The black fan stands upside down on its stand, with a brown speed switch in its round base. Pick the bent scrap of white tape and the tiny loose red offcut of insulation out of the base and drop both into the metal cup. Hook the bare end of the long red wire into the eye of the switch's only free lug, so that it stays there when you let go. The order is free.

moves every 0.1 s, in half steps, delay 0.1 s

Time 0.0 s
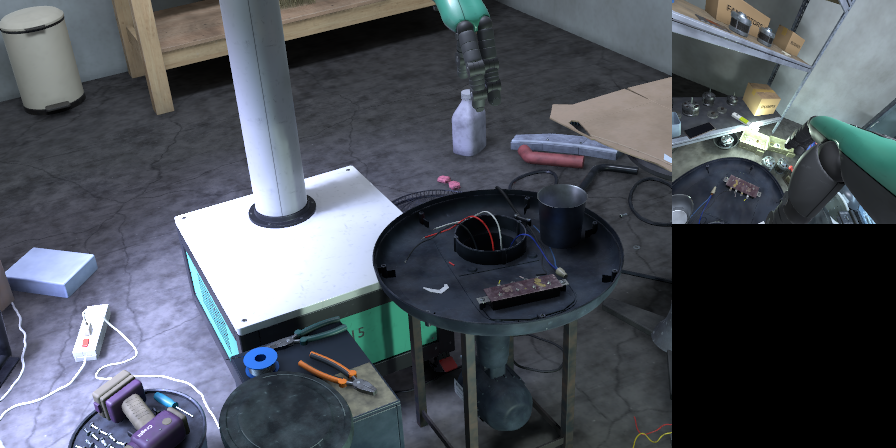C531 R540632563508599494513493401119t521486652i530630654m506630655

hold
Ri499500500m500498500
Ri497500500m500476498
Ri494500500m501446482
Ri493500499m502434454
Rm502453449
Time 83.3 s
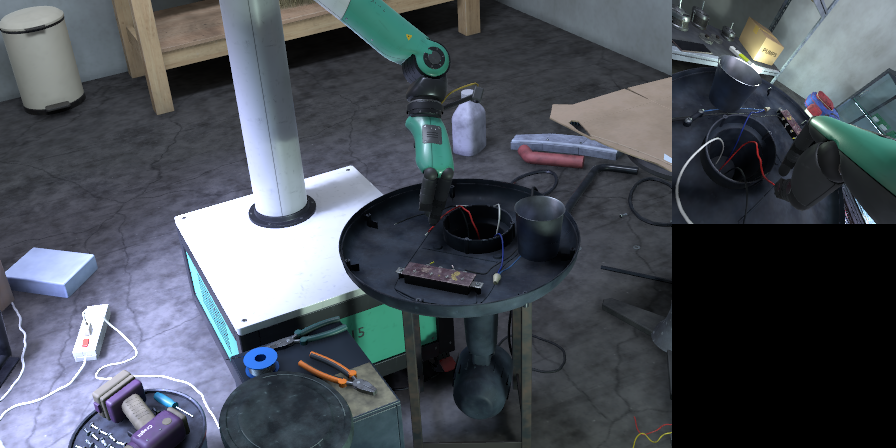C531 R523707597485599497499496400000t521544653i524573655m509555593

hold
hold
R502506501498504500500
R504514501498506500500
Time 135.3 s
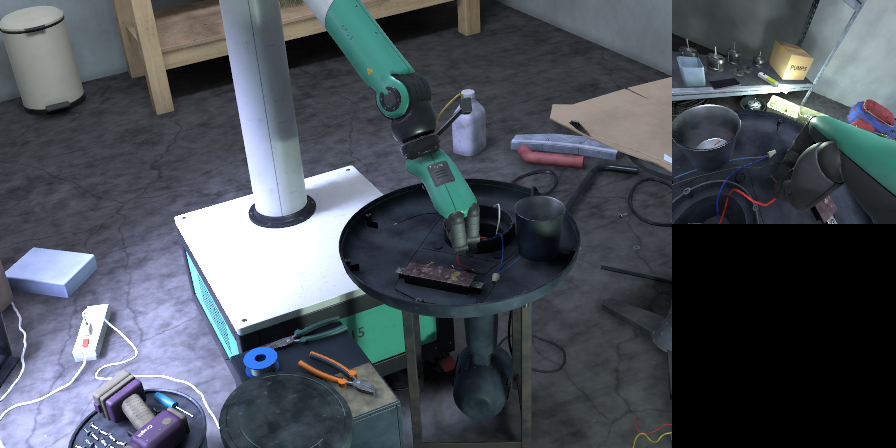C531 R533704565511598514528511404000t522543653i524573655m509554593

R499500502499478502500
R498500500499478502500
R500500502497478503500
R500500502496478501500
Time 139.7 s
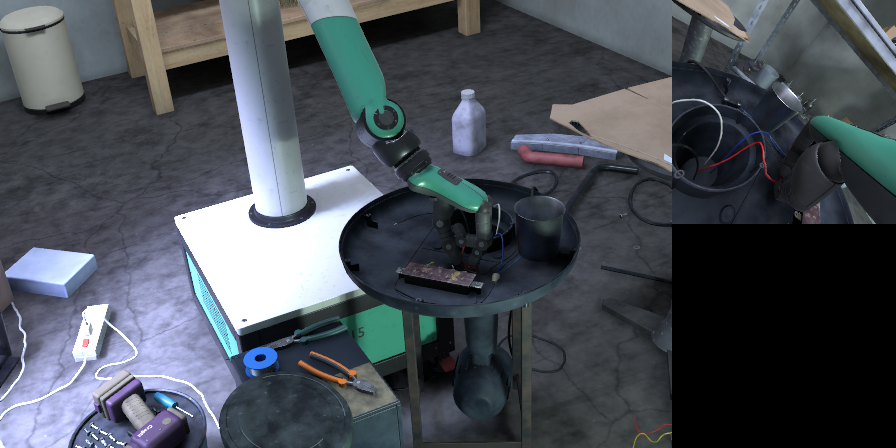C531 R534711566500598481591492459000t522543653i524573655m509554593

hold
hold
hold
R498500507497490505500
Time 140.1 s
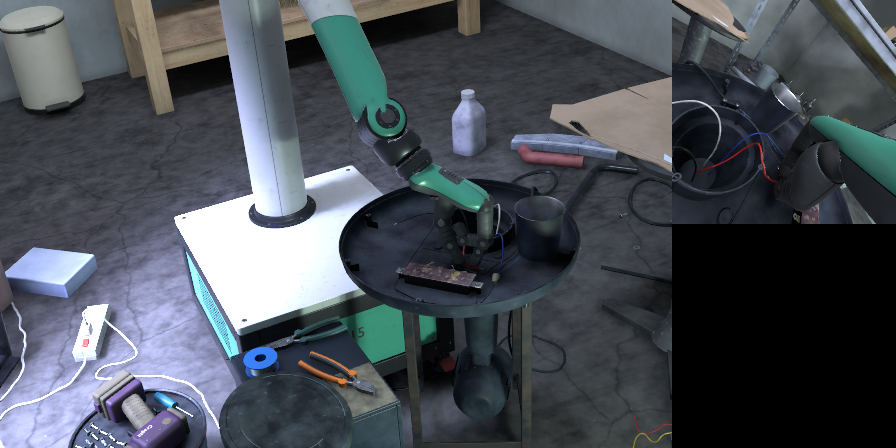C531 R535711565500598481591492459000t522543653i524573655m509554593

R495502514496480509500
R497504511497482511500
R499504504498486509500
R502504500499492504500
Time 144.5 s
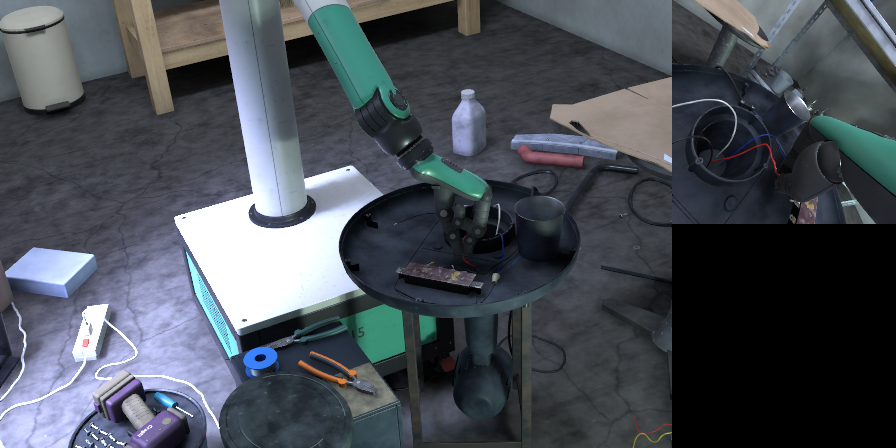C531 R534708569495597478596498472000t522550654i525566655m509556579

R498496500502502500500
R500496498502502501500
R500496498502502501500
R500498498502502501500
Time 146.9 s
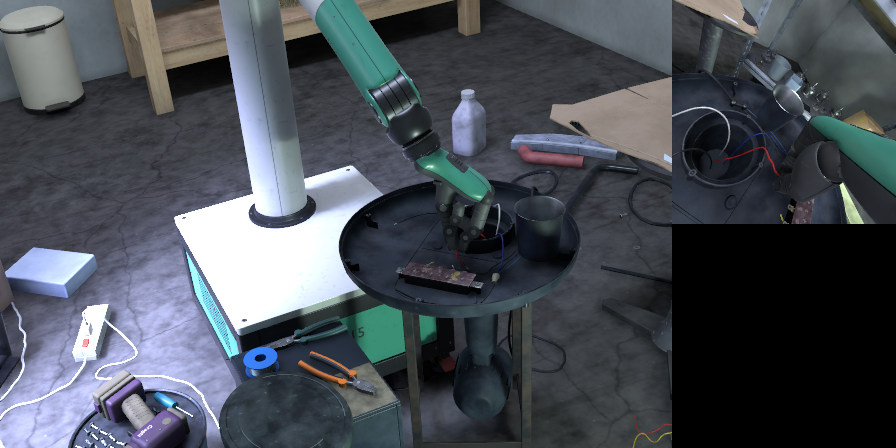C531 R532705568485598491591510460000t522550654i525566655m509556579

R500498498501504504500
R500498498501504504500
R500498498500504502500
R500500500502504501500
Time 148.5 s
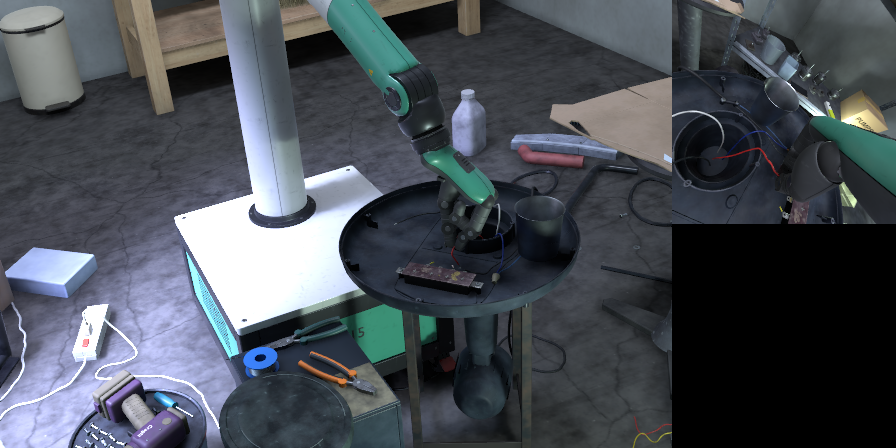C531 R531704568475597496583520449000t522550654i525566655m509556579

R500498500500502502500
hold
hold
hold
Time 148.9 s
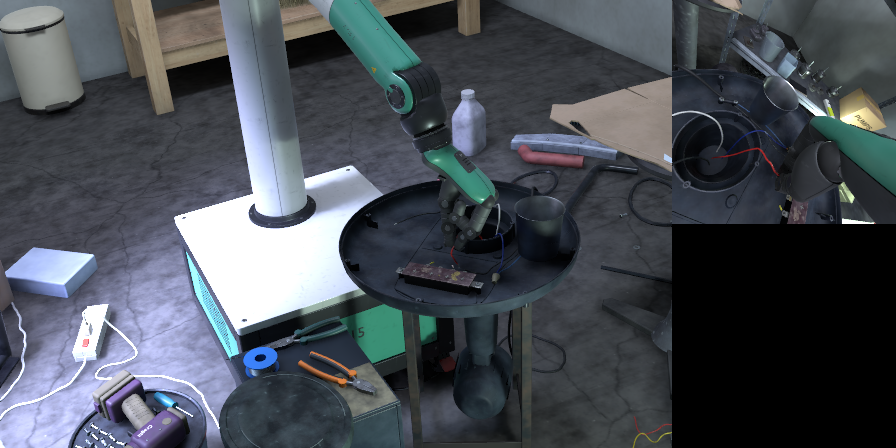C531 R531704568474596496583521448000t522550654i525566655m509556579

R500500500500498502500
R500498500499498504500
R500496500500498506500
R499496502500496508500
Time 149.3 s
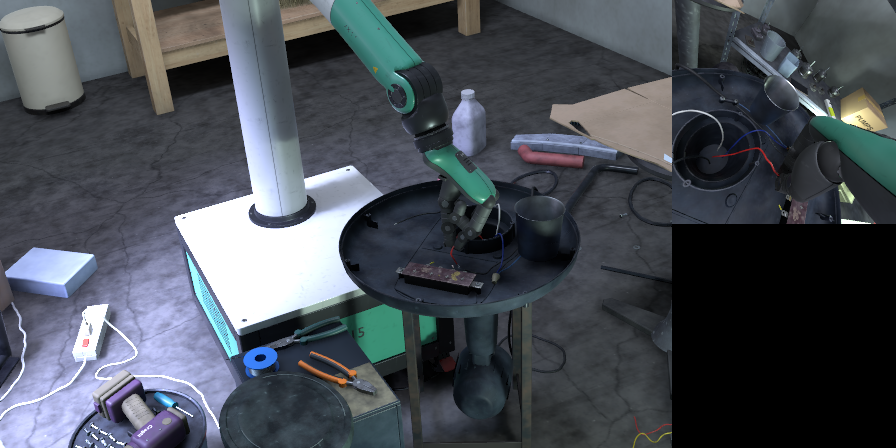C531 R531704568472596496583522448000t522550654i525566655m509556579

R499496502500494508500
R499496502500494508500
R499494502499494511500
R500494502499494511500
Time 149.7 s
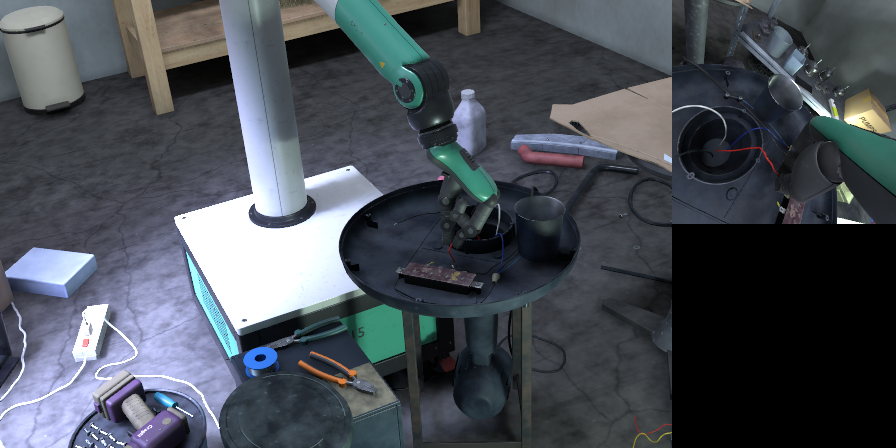C531 R530703568465594494583528452000t522550654i525566655m509556579

R500494502499496511500
R498494500499496511500
R498496500499496511500
R498496500499496511500
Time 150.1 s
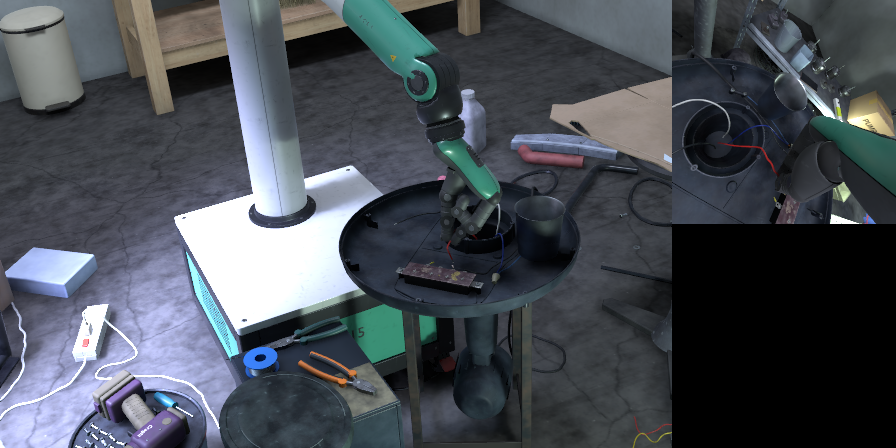C531 R529701568458590491582534454000t522550654i525566655m509556579

R500496500499496511500
R500496500498496509500
R500498500498496509500
R500498500498496509500
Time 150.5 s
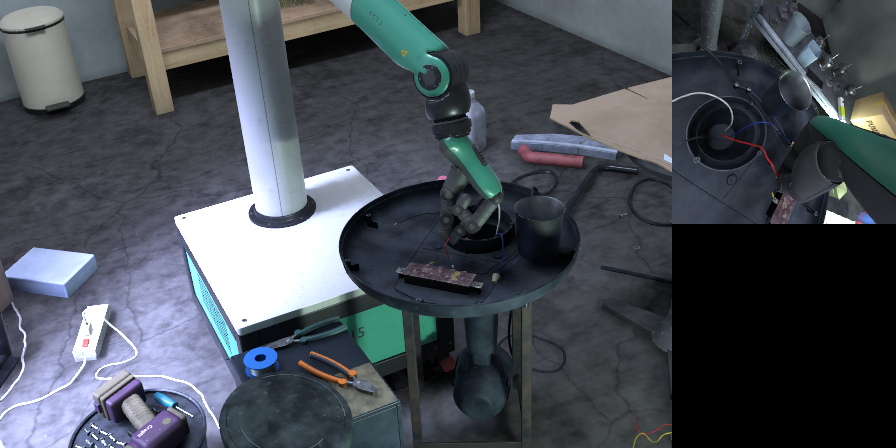C531 R529701568452587489581539456000t522550654i525566655m509556579

R500498498498496509500
R498500499500496508500
R498500499500496506500
R499500496500496506500
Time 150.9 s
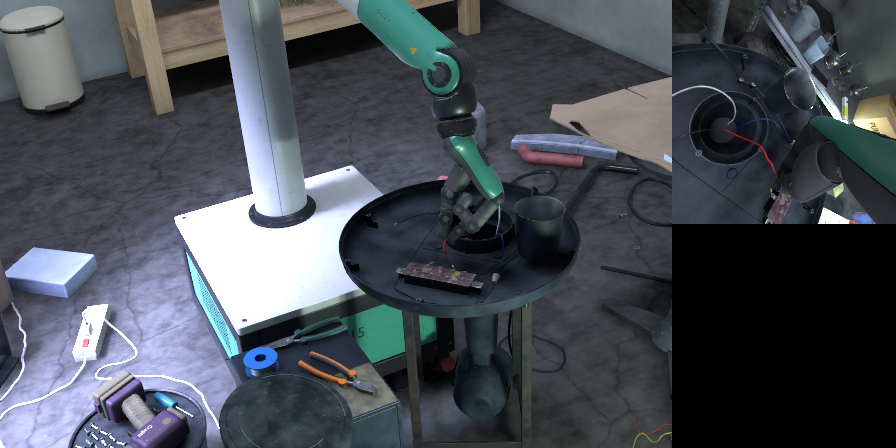C531 R529700568447583486580544458000t522550654i525566655m509556579

R499500496500498506500
R499500496500498506500
R498502499500496506500
R499502496498496507500
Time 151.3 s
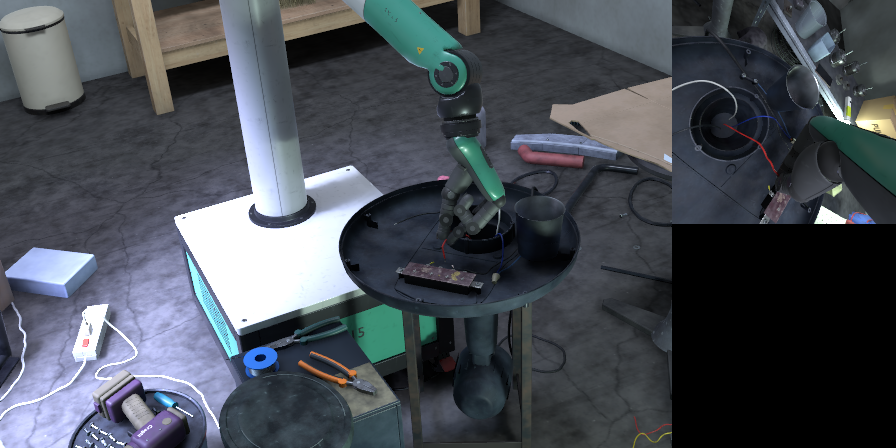C531 R528700567443581485578548460000t522550654i525566655m509556579

R499500496498498507500
R499500496500498506500
hold
R500500498499498504500
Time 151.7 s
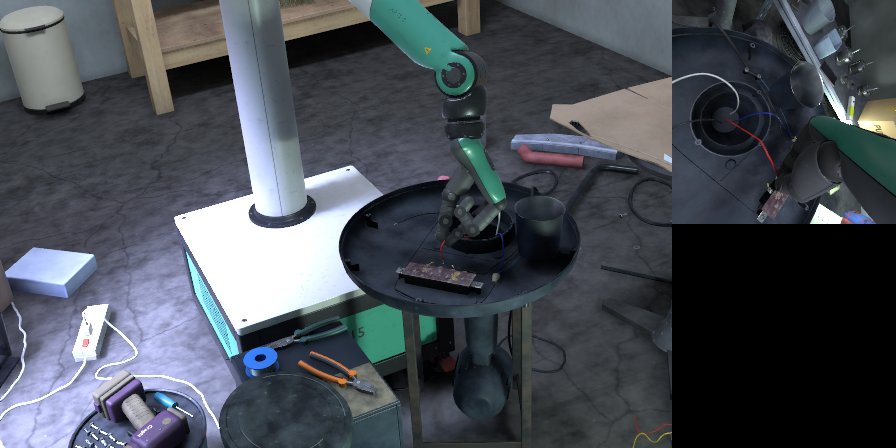C531 R528701566439578483577551461000t522550654i525566655m509556579

R498500499
R499500496500498502500
R497500497500498502500
R500498498499498502500
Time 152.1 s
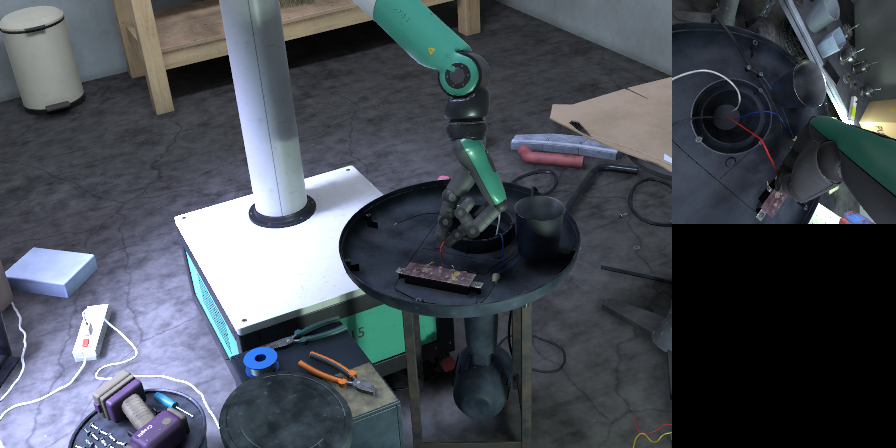C531 R528701566438576482576553462000t522550654i525566655m509556579

R498498499
hold
hold
hold
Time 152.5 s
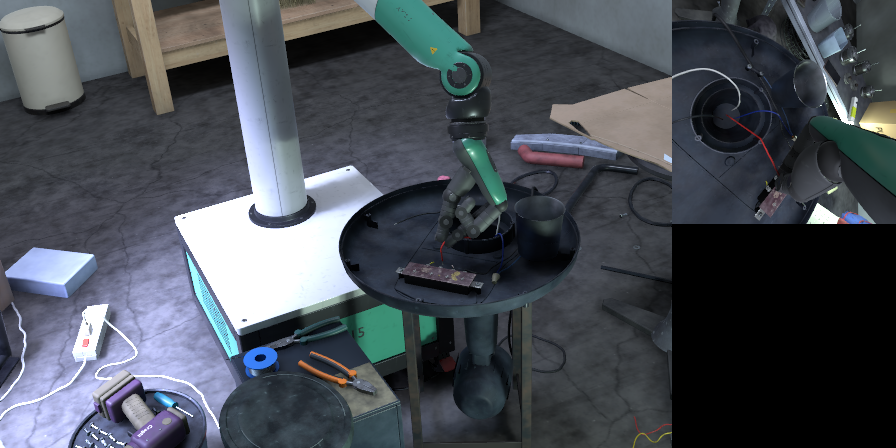C531 R528701566438576481576553462000t522550654i525566655m509556579

R506500507
R512498515
R516498523500502500500
R513498526502504500500
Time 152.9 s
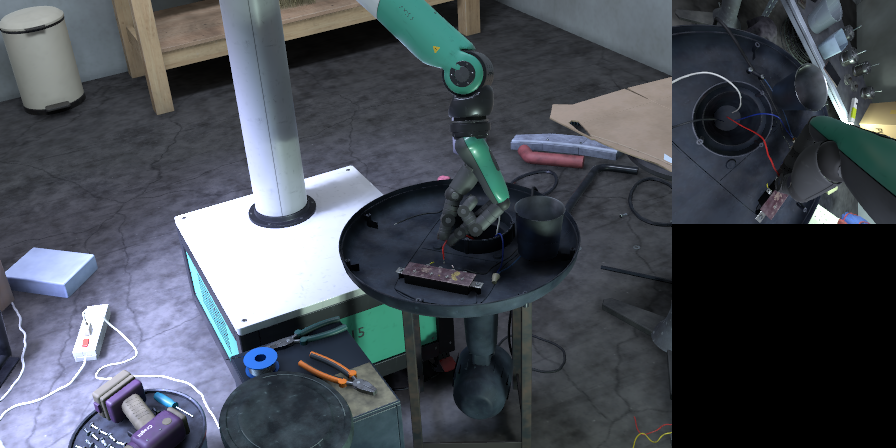C531 R529700568437576481576553462000t522550654i525566655m509556579

R501498518502508500500
R486498512500512500500
R480498509500514500500
R480498503500512500500
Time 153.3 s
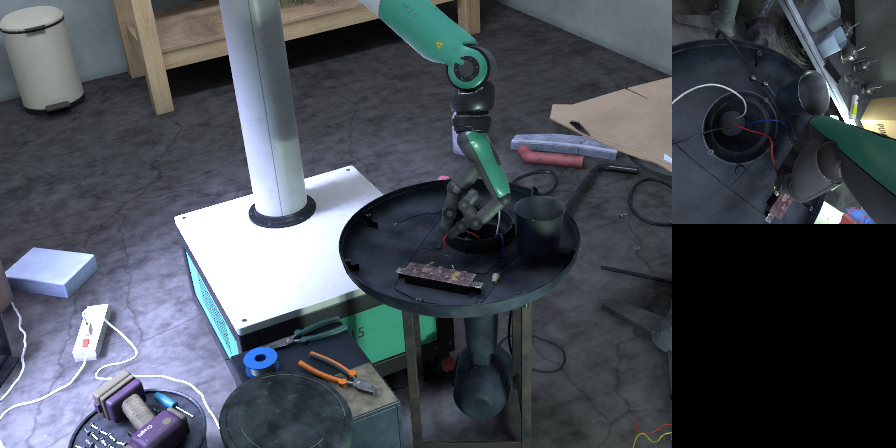C531 R528700572436576486573553457000t522550654i525566655m509556579

R482502492500510502500
R487504483
R495504481500500500500
R500502485500494500500
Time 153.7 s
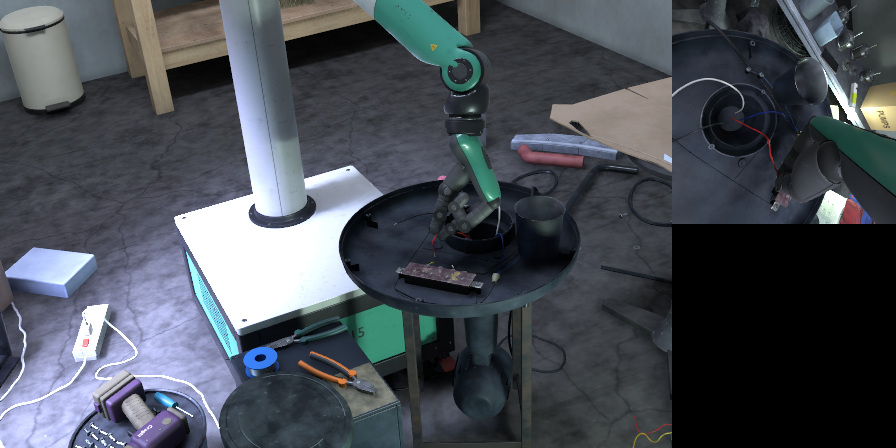C531 R525701570435575490570554453000t522550654i525566655m509556579

R504500491500492500500
R502500493500494498500
R503500495500494500500
R503500497500494500500
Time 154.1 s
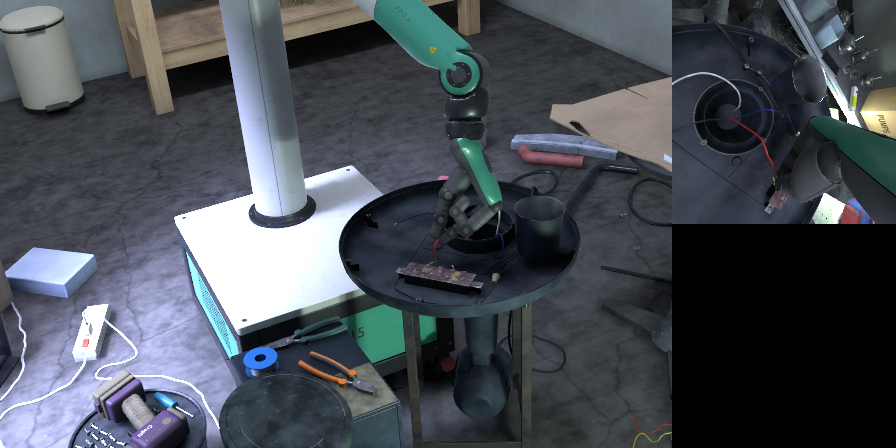C531 R525701568436576487573553456000t522550654i525566655m509556579

R503500497500494500500
R501502498500494500500
R503500497
R502500500500496500500
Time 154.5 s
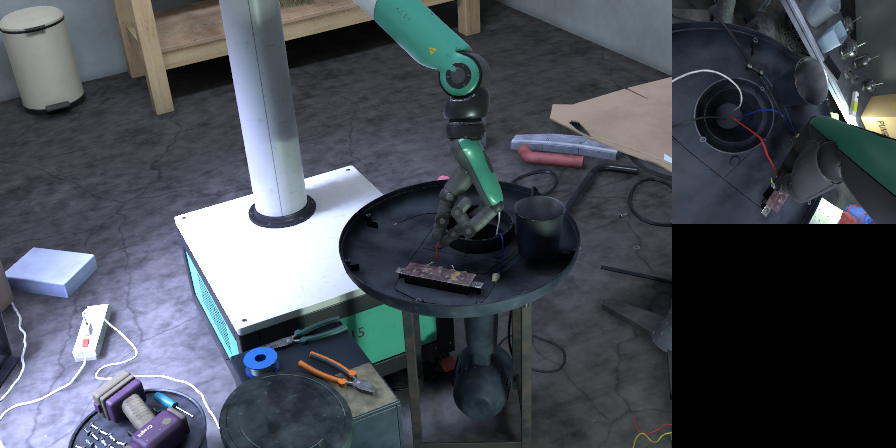C531 R526701567437576484574553460000t522550654i525566655m509556579

R500500500
R500500500500498500500
R501500498500498500500
R501500498500498500500
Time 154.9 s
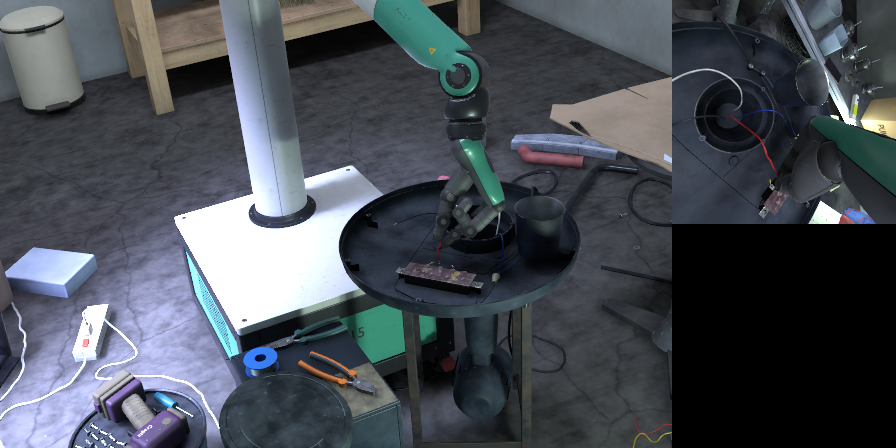C531 R527701567437576482575553461000t522550654i525566655m509556579

R502500500500498500500
R500500500500498500500
hold
hold
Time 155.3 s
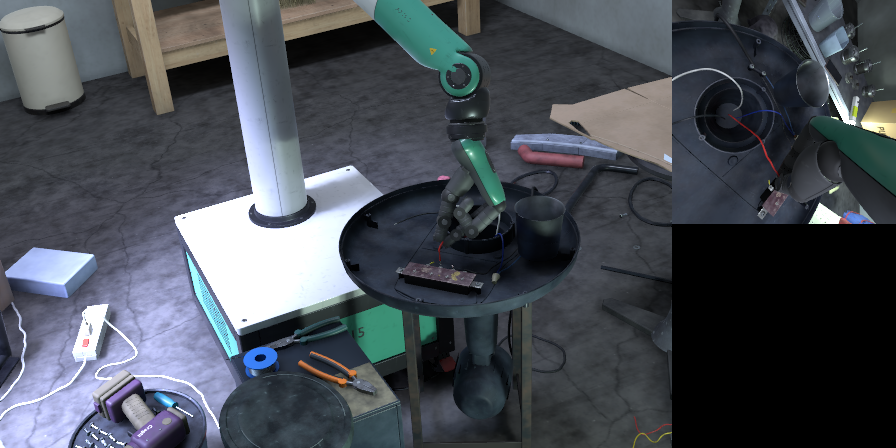C531 R527701567437576481576553462000t522550654i525566655m509556579

hold
R500500498
R499500496
R499500494
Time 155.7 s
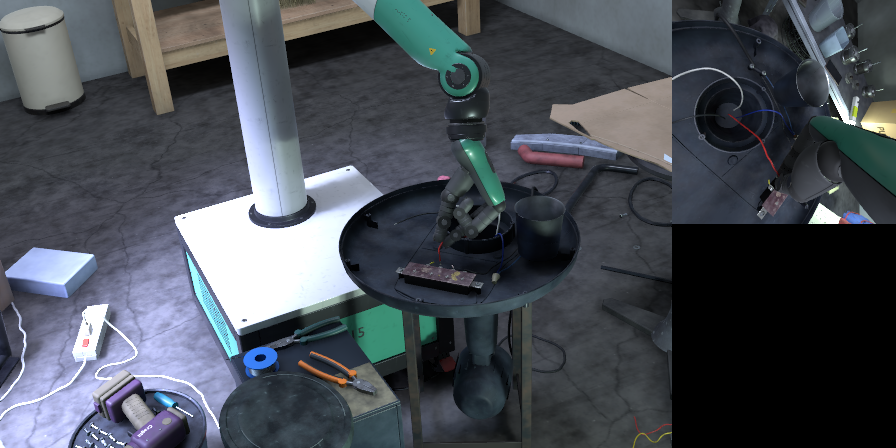C531 R527701566437576481576553462000t522550654i525566655m509556579

R499502494
hold
hold
hold
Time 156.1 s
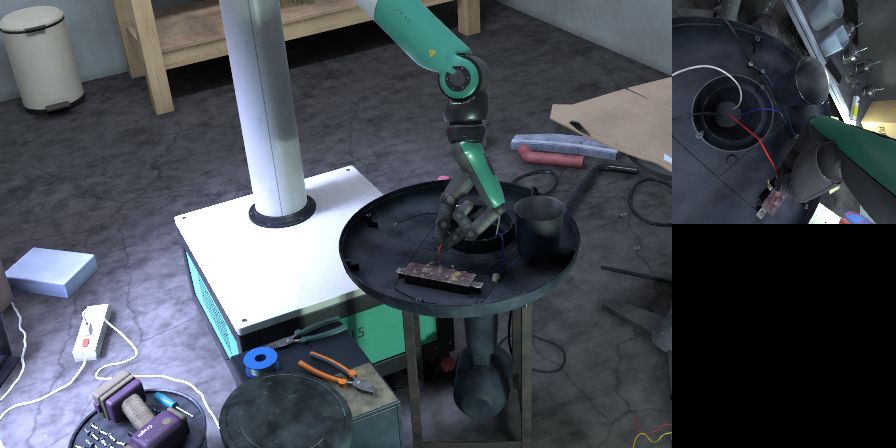C531 R527702566437576481576553462000t522550654i525566655m509556579

R502500500495500503500
R503502503489500507500
R505504505488500509500
R505504505490498509500
